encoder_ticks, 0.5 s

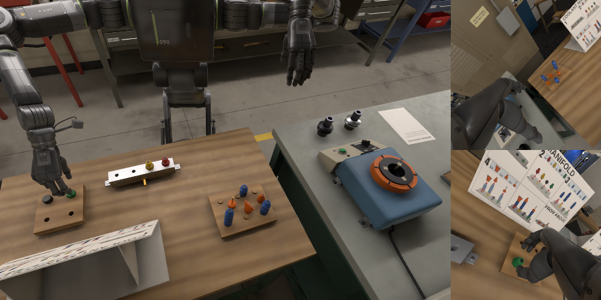R joints 98 60 -122 94 -113 33 -138, 530 -340 933, -1 0 -100, 99 15 -1, 38, tips 15 21 124, 24 73 125, 6 74 125, -10 40 66, -21 39 60. L joints 105 86 -65 128 91 -93 41, 335 350 1224, 0 0 -100, -100 0 0, 96, tips 15 12 123, 21 -106 124, 4 -106 125, -13 -107 122, -28 -104 102. Torso joints 362. Base. Camera 967 97 1640, -62 9 -78, 7 100 6
3168,2734,655,3119,759,2421,473,38,15,21,124,24,73,125,6,74,125,-10,40,66,-21,39,60,3246,3029,1304,3501,3079,990,2516,96,15,12,123,21,-106,124,4,-106,125,-13,-107,122,-28,-104,102,362,0,0,2048

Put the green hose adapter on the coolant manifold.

3139,2731,653,3059,876,2356,292,38,14,21,125,24,73,125,7,74,125,-10,40,66,-21,39,60,3246,3029,1303,3501,3079,990,2516,96,15,12,123,21,-106,124,4,-106,125,-13,-107,122,-28,-104,102,362,0,0,2048
